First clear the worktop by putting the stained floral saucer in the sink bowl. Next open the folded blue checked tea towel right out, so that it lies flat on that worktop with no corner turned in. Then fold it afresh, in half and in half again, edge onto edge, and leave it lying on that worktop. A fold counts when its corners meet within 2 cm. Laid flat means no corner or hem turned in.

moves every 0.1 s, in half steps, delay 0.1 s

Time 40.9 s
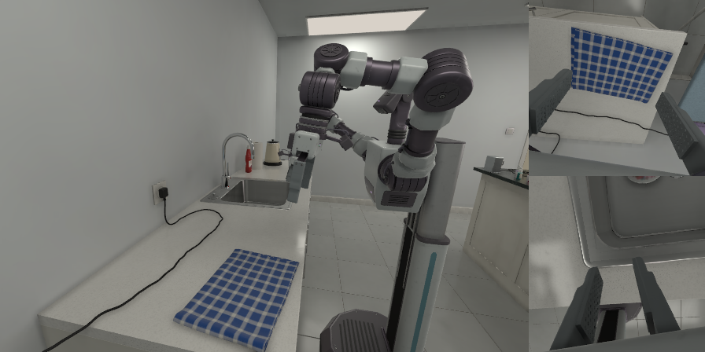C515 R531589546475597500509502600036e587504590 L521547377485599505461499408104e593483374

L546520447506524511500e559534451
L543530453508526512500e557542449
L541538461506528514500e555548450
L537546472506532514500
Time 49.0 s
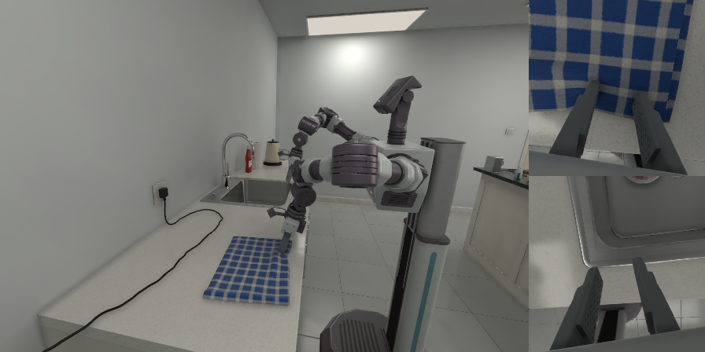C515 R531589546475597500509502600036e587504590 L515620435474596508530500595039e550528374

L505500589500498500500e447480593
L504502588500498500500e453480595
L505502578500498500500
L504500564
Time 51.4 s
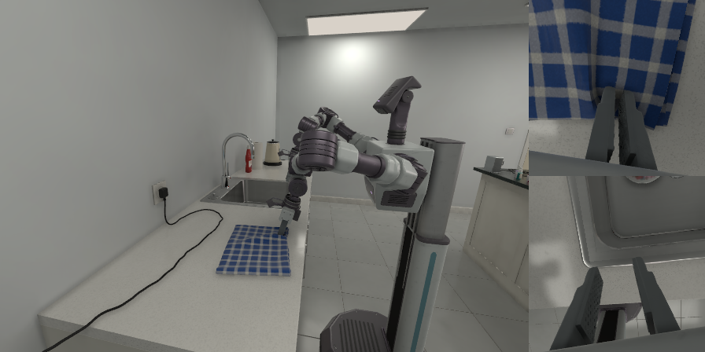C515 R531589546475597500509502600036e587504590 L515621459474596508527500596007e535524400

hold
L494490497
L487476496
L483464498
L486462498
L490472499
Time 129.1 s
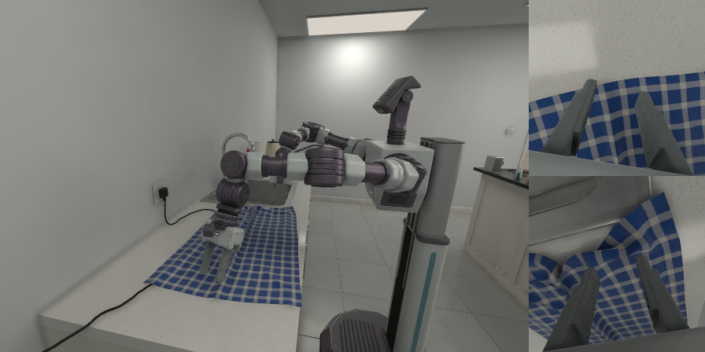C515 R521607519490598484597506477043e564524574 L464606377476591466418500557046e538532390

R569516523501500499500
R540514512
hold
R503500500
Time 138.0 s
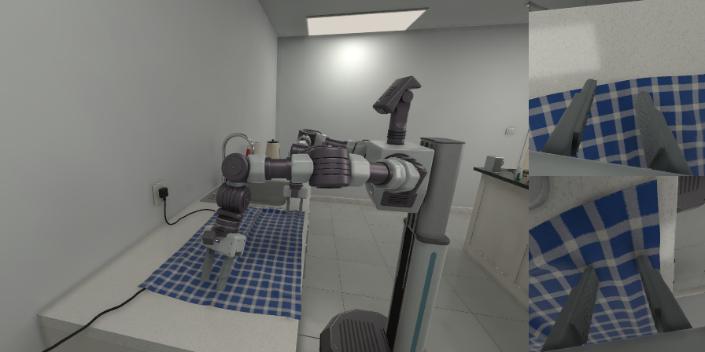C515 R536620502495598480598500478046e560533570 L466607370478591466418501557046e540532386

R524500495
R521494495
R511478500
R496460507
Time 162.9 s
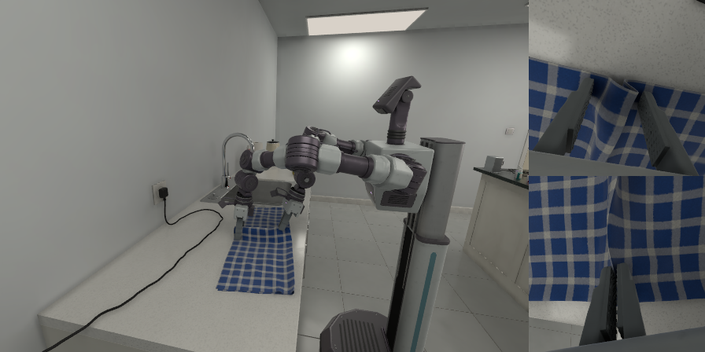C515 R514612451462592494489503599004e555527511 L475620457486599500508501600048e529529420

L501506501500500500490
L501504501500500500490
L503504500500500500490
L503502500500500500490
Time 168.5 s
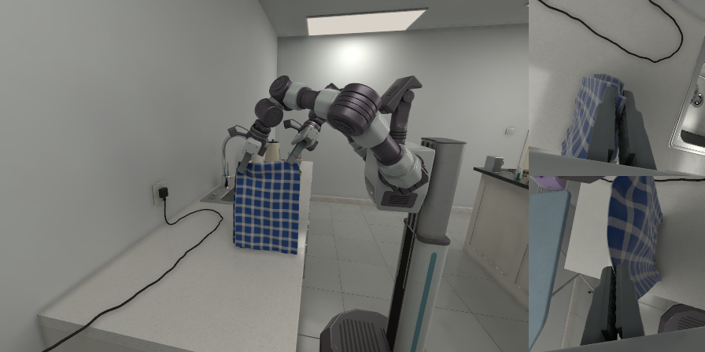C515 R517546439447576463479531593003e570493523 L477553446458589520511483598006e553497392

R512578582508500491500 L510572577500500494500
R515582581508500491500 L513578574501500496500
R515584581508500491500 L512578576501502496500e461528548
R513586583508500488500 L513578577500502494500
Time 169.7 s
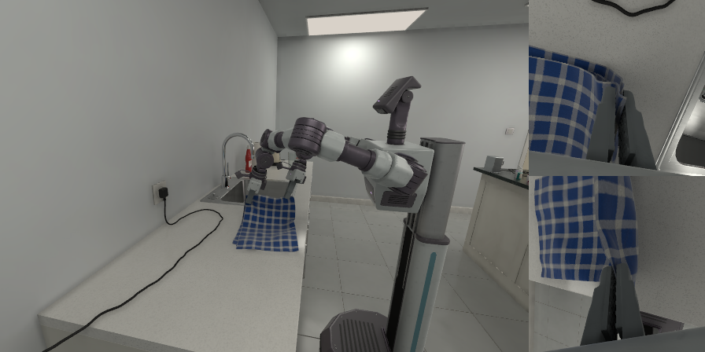C515 R523596488464590476484519597003e560518561 L482600491470593519510483598006e533516424

R514578586511500485500 L511558565500500492500
R515568579508500488500 L511550562
R513556572507500493500 L510542560500500497500e499530569
R511540562504500496500 L509534555
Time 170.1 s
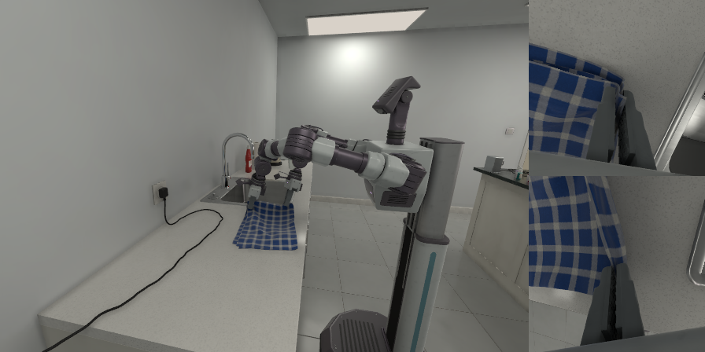C515 R525610505473594482486515598003e561527571 L483611504475595519509483598006e530524437

R509530552 L508526551500500500500
R509520541 L506520538
R505514529 L504512528
R505506515 L503506514
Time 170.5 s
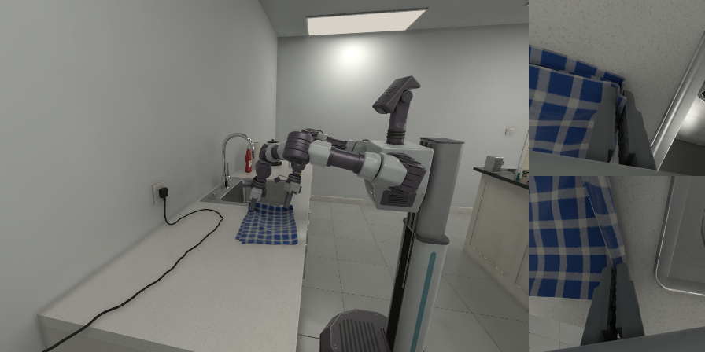C515 R526616515474595483486514598003e565532579 L484617513475595518509484598006e531529448

hold
hold
hold
R501498499
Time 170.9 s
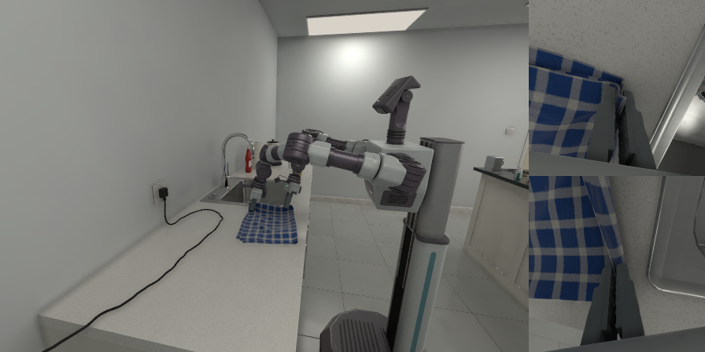C515 R526617516474595483486514598003e566533581 L484617515475595518509483598006e531530450

hold
hold
R503498500501500499533 L501496499500500500529
hold
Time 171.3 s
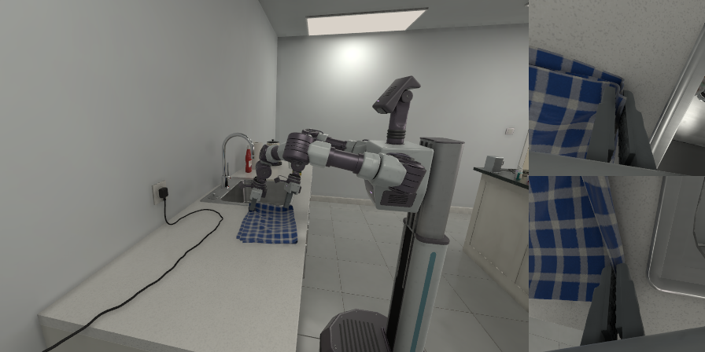C515 R526617516474595483486514598003e566533581 L484617515475595518509483598006e531529450

R503496500 L503496500
R501494499 L503494500
R503490500 L503490500
R503484500e503486500 L504482501
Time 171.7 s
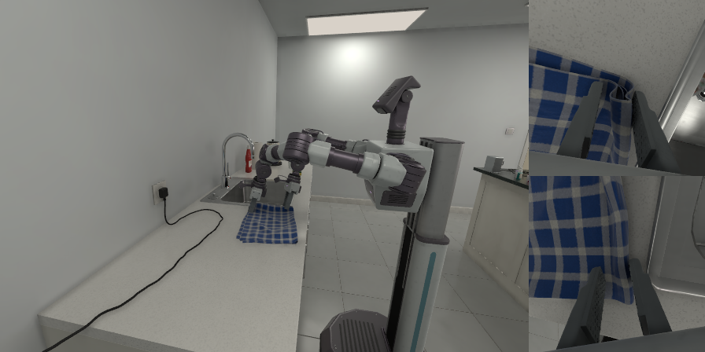C515 R526617516475595484486513598033e566533581 L484617515475595518509483598035e531529451

R503468500 L506462503
R501452499500502500500 L504442504
R503444494499506499500 L503432497501496499500
R502446483497512497500 L505436486501490496500
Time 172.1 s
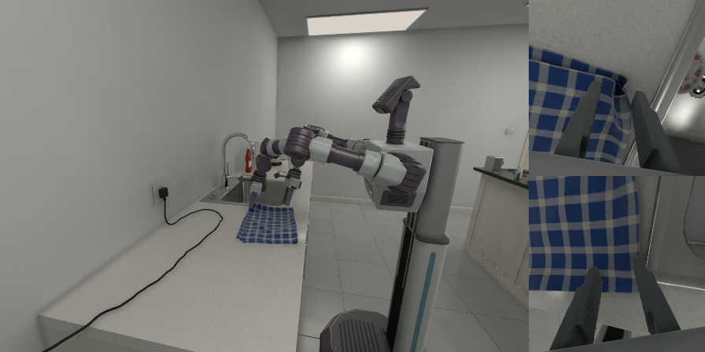C515 R526610517474595484487513598036e567528581 L484609516475595518509483598035e532525451

R500460462494526492500 L504452460505476491500
R500474438490540488500e474480446 L503470435507464487500
R498488422485550484500e472476433 L503486414508456483500
R498492414484554482500e470480429 L503490408509452481500
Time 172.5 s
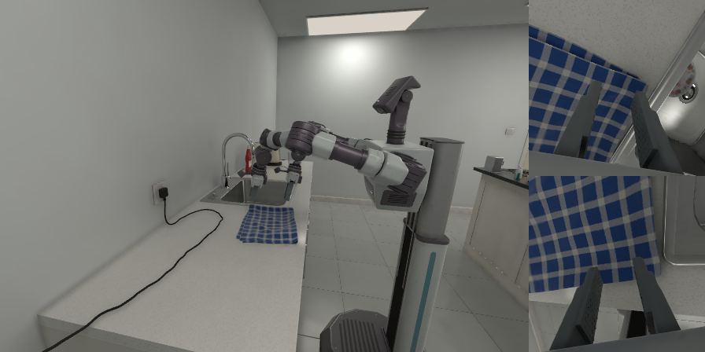C515 R526603508477596483508519598036e565522575 L485600507478596517490480597035e532520445

R499492415485554481500 L506492408509450481500
R501492414484556482500 L506492411508448480500
R498494417484556482500 L508496412508450480500e500502435
R499496418484556482500 L506496413508450480500e506492437
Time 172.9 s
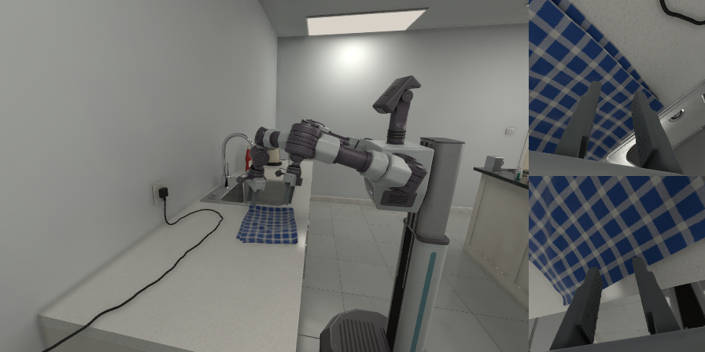C515 R526602491482597481546525585036e559520561 L485599489485597517455478586035e531520430

R498500417485558481500 L505502415506450481500e507496439
R499506415488556481500e480508424 L505508421504450484500e505502453
R498512417489556479500e485504419 L505518426501450484500e504506463
R497516418492556479500e487512417 L506522429499450483500e502512469
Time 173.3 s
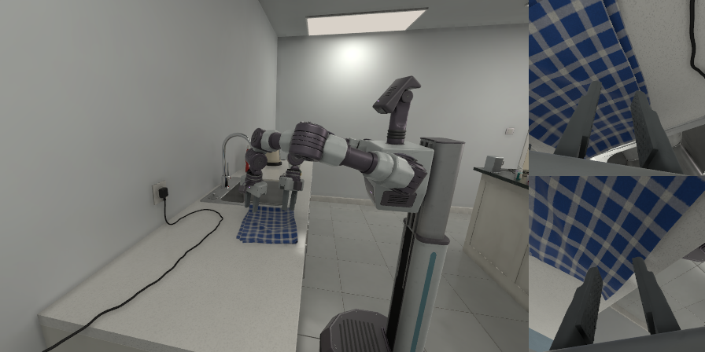C515 R525602477487597478575524562036e555522548 L486600474490598517429481568035e532520416

R495518420491556478500 L506524432499450483500e499520472
R497520418491556478500 L504526433499450483500e502518469
R495520420492556479500 L506526432499450483500e503510473
R498518419492554479500 L506524435499450486500e503512473
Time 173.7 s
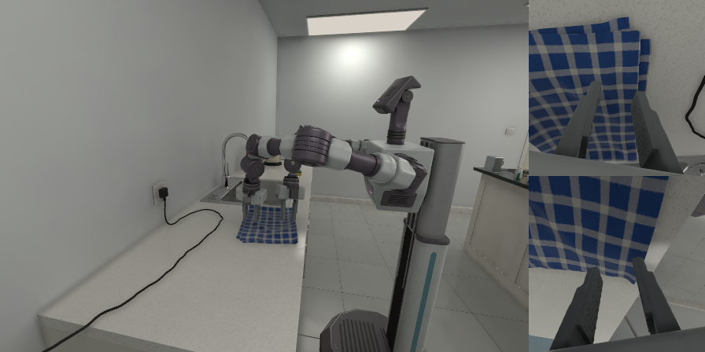C515 R524606458494597476597511522036e553526531 L486605458497599515406492534035e533522409

R499514431492546482500 L506518443500458489500
R499510448494536486500 L507516457498468490500
R500506473497520494500 L503508479498482493500
R501500493499508499500 L504502496
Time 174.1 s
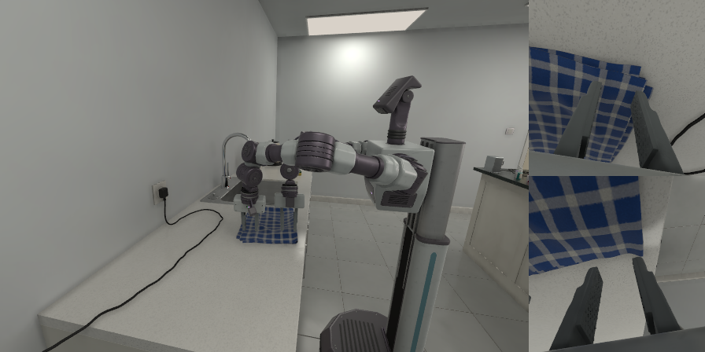C515 R523609445498596474600500495036e553532517 L487609448501599514400499510035e534524402

hold
hold
hold
hold
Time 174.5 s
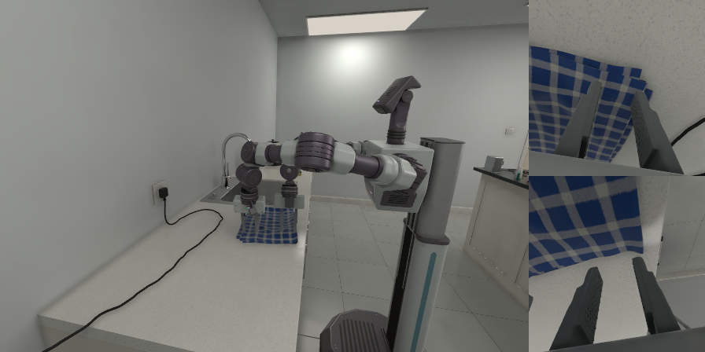C515 R523609444498596473600499491036e553532516 L487610448502599514400501507035e534525402

L501498501
R501500501 L501498501
L501498501
hold
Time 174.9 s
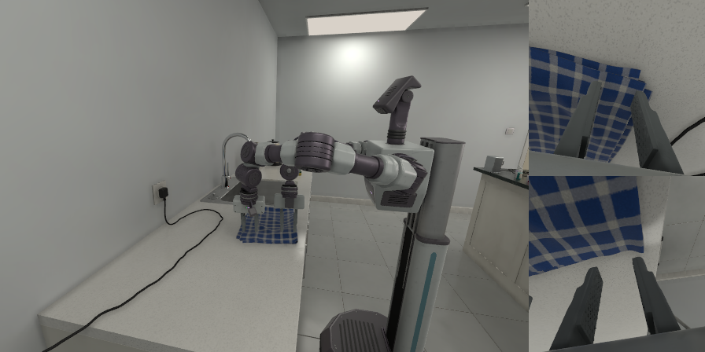C515 R522610444498596473600500491036e553532516 L487610447502599514400501507035e534525403

hold
hold
R507496510502486504512 L503500500499500501478
R511494518503472511500 L501500499496500502500
R517492529505456518500 L501502496493500502500
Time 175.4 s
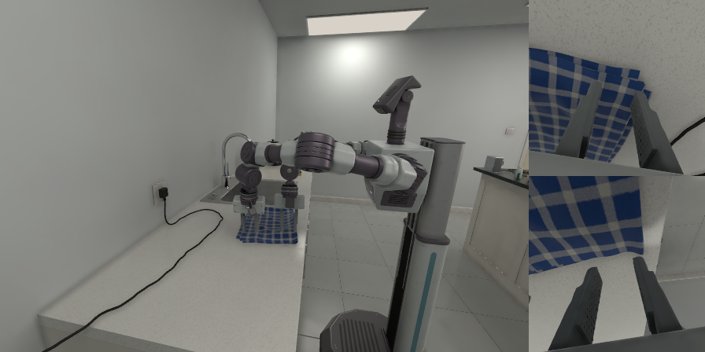C515 R523610445498596474600501497041e553532516 L487610447501599513400500507032e534525403

R521490536507444522500 L501502496490500502500
R524488539508436524500 L500504494487498502500
R523488537508434524500 L498502493487498502500
R523490537508432524500 L498504493487500502500
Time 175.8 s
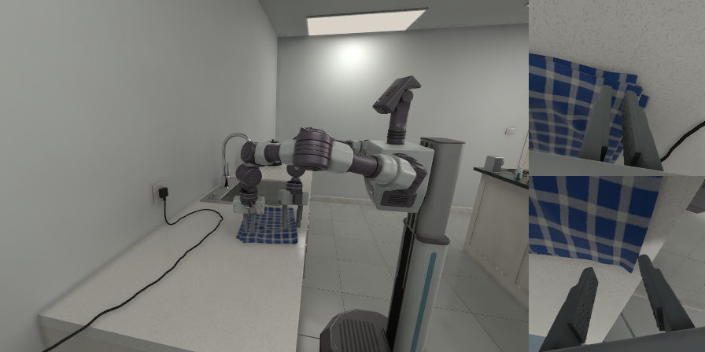C515 R526608451493597476593516535048e553528523 L486611446500600507400500506013e534524405

R523490537508434527500e506468538 L500502492489500500500e496492531
R523490534508434524500 L501504493489500500500
R521490527508434524500 L501500496490500502500e496492528
R516494518509432519500 L501500496492500500500
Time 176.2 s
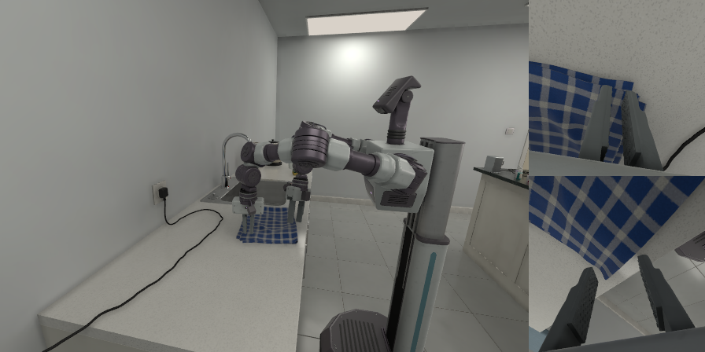C515 R530606458487596477564526573048e554521531 L485612444500600499400500507013e533523410

R512496508509432519500 L501500496493500502500
R509498502509432517500 L503502497494500500500
R507498498508432515500 L504502498496500502500
R507498498508432515500 L504500498496500502500
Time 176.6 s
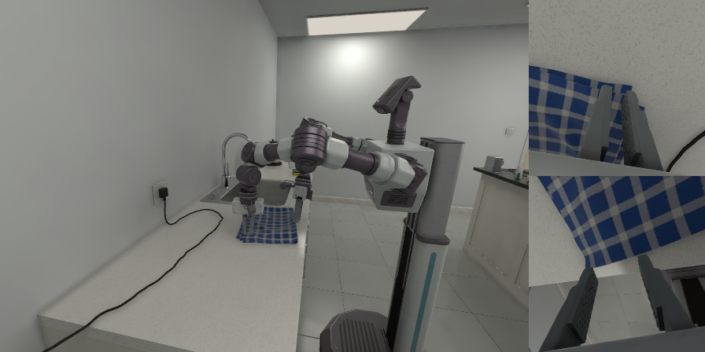C515 R532606459485596476520526594048e555518533 L485612443500600494400500506013e532522413

R507498498509432517500e507482493 L504498498496500502500
R507498498509430517500 L504498498494500500500
R507498495509430517500 L506500500
R505500491508432515500 L506502500496500499500
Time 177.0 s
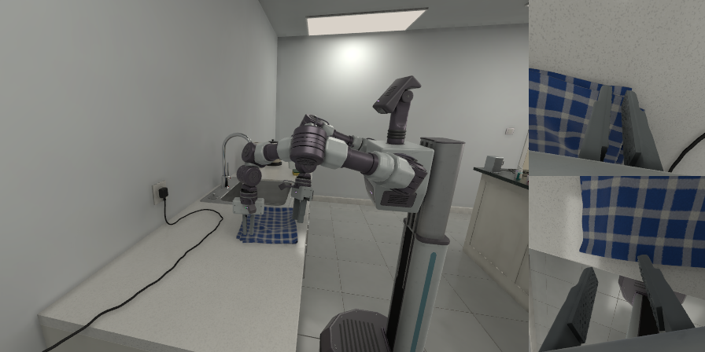C515 R533606459486596475477521595048e556514532 L485612443499600492400499507013e532522414

R504502487508432515500 L503502500497500500500
R499506477508430515500 L503502500497500500500
R497508470506430517500 L503502500497500500500
R496510466505430515500 L504504501496500502500
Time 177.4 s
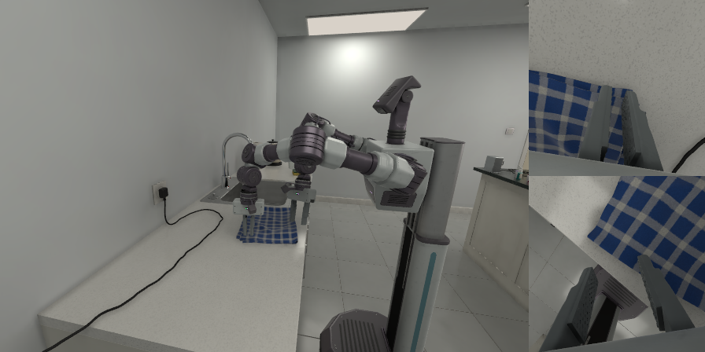C515 R533606456488596474435512575048e557513529 L485613443499599490400500507013e532522415

R493510466505430515500 L503504503
R494512468505430515500e505500459 L504504504497500500500
R494510468503434514500 L503504503497500500500
R496508475503444511500
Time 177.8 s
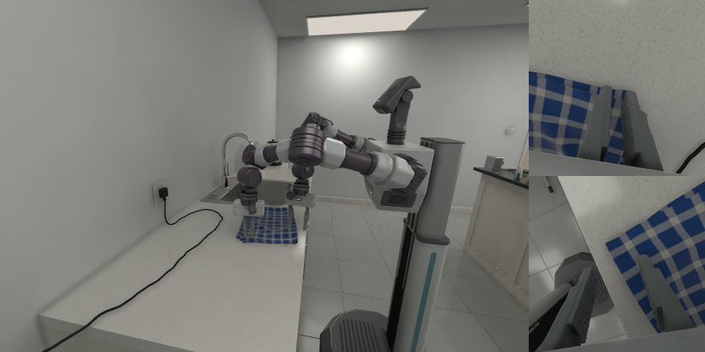C515 R531609448491596473405500530048e558513521 L486615443499599487400500507013e531523416

R498504482503458508500 L501500501
R500502492500476506500 L503500503
R501498499500492503500
R501498501
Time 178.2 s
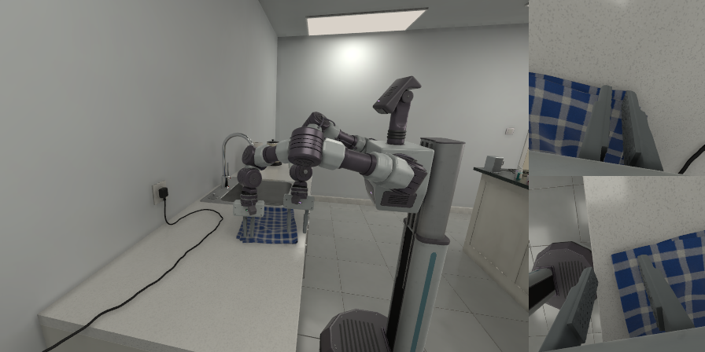C515 R530610445494596473400495506048e559512516 L485615443499599487400500507013e531523417

hold
hold
R504516501 L503510500
R503532500 L503522500497500500500
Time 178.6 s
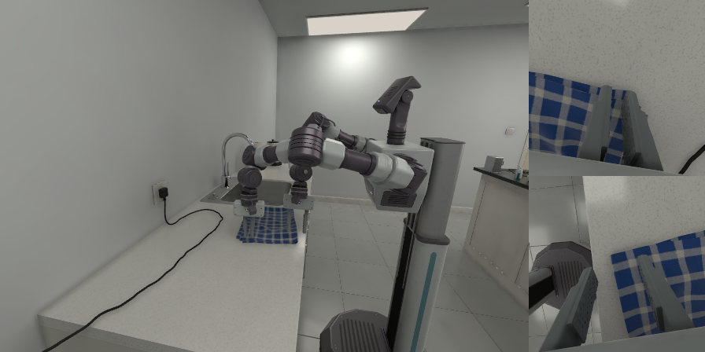C515 R530610445493596473400495506048e559512516 L486615443499599487400500507013e531523417

R503542500 L503532500
R503540500 L501532501
R503528500 L503526500
R504518501 L504518501
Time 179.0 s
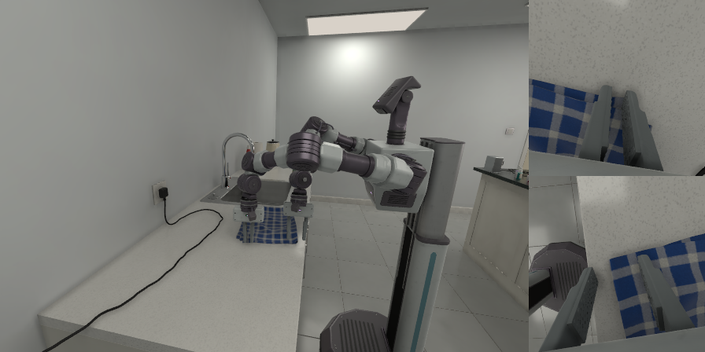C515 R530619444494596473400495506048e557517515 L485621443499599486400500507013e530527418

R503508503
hold
hold
hold
R500508500500500500460
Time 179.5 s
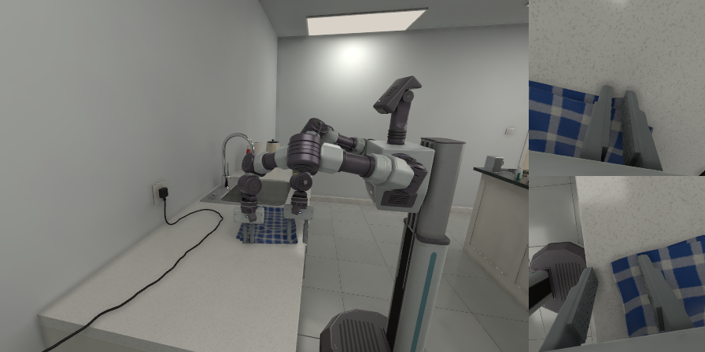C515 R530620444493596473400494506048e557519514 L485622443498599486400499506013e530528418

R500514497500500500460
R500518497500500500460
R501516499500500500461
R506514500500500497500 L503510500
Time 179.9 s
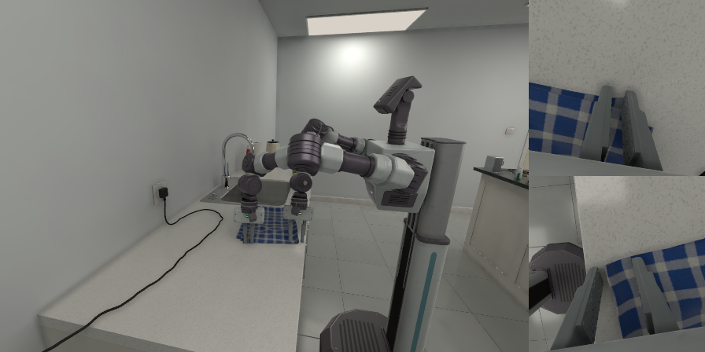C515 R530621444492596472400494506031e556520514 L485622443498599486400499506013e530528418

hold
hold
hold
hold
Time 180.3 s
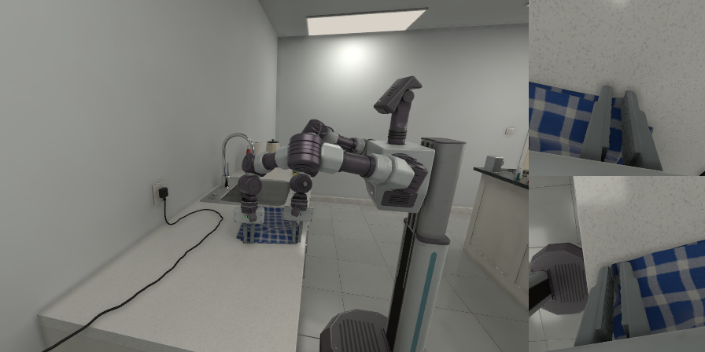C515 R530622444493596472400494506009e556521514 L485622443498599486400499506013e530528418

hold
hold
R500498503
R497484503
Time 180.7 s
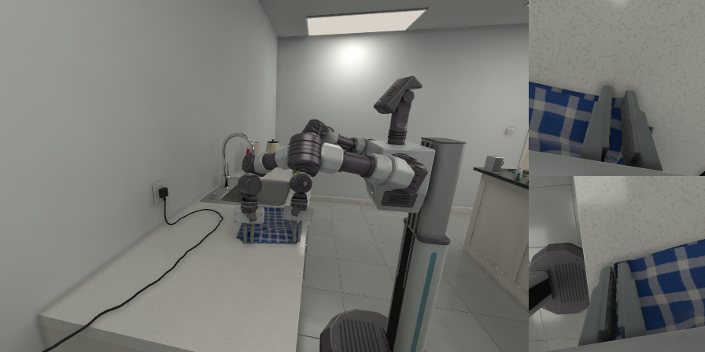C515 R530622444493596472400495506005e556521514 L485622443498599486400499506013e530528418

R496470504
R495460506
R493448510
R489442512
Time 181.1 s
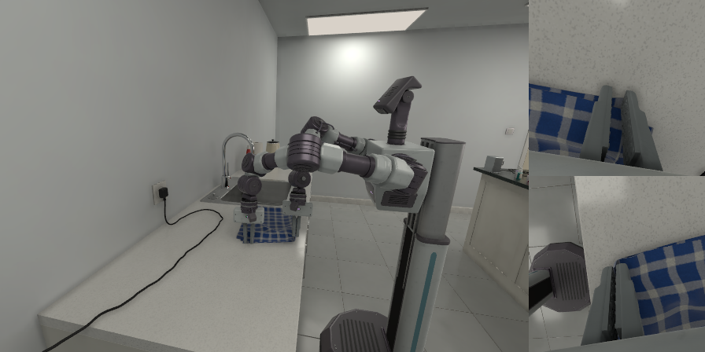C515 R529617444494596473400495506002e557517515 L485622443499599486400500506013e530528418

R491448510
R492460509
R495476506
hold
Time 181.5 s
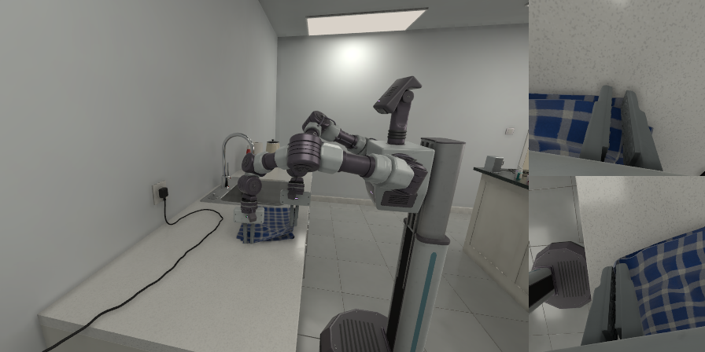C515 R527606446494596472400495506002e559511517 L485622443499599486400500506013e530528418

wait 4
R501500501
hold
R500500503
hold
hold
R501500501
R500500503 L501510501
R497500503 L497510503e496506516
